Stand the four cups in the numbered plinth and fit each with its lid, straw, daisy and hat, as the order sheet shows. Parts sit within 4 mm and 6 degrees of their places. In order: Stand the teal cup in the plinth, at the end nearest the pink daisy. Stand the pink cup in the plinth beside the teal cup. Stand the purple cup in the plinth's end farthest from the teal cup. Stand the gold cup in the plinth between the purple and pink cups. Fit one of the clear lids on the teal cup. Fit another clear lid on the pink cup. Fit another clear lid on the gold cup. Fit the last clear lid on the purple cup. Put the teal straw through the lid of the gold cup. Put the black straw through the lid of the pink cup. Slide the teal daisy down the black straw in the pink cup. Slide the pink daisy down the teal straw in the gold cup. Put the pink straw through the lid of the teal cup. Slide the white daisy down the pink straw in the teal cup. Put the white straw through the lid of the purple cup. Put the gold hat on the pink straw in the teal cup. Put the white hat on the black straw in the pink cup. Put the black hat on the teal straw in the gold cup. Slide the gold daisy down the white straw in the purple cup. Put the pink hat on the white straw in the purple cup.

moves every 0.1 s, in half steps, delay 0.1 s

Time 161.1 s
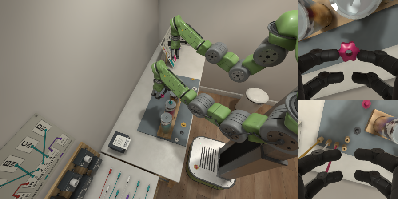C554 R534670473500600500501500400017t518484630i518516631m482517631r482483630e588630422 L506691402499600500434500425022t518519630i518480630m482487628r482513628e555642344

L569442545
L565454538
L551470528
L535484518t500497499i500505499m500498501r500502501
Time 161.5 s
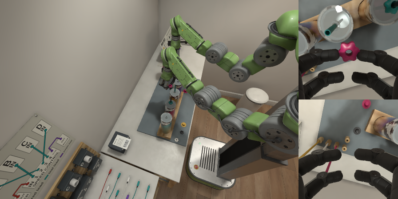C554 R534670473500600500501500400017t518484630i518516631m482517631r482483630e588630422 L518681411500600500433500425022t518519630i518480630m482487628r482513628e559637348

L521494508i500504499
hold
Li500505498
hold
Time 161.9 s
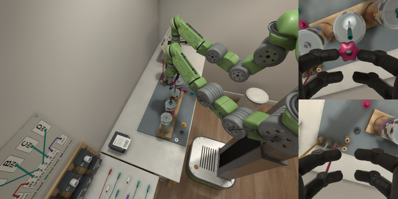C554 R534670473500600500501500400017t518484630i518516631m482517631r482483630e588630422 L523679414500600500434500425023t518519631i518480631m482485629r482515629e561635349

hold
L509498489
L515500482
L517502480
L512504484
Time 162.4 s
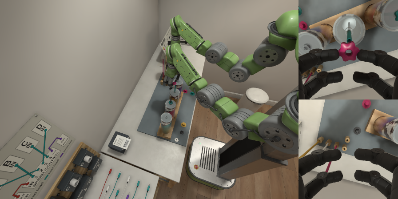C554 R534670473500600500501500400017t518484630i518516631m482517631r482483630e588630422 L524679413500600500434500425023t518519631i518480631m482485629r482515629e562636348

L507508489
L504512494
L503520497
L501530497
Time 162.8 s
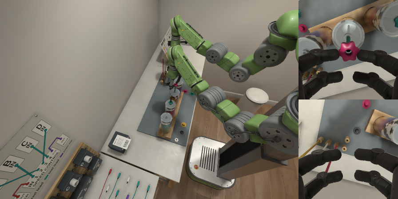C554 R534670473500600500501500400017t518484630i518516631m482517631r482483630e588630422 L525681411500600500433500425023t518519631i518480631m482485629r482515629e564639346

L503540497
L503546495
L503544495
L503538495
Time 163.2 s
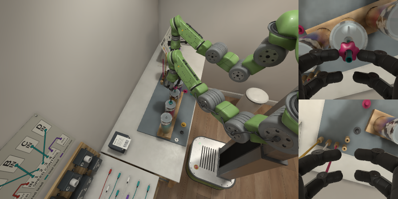C554 R534670473500600500501500400017t518484630i518516631m482517631r482483630e588630422 L526690411500600500433500425023t518519631i518480631m482485629r482515629e564644345

L503528497
L501518497
L501506497
hold
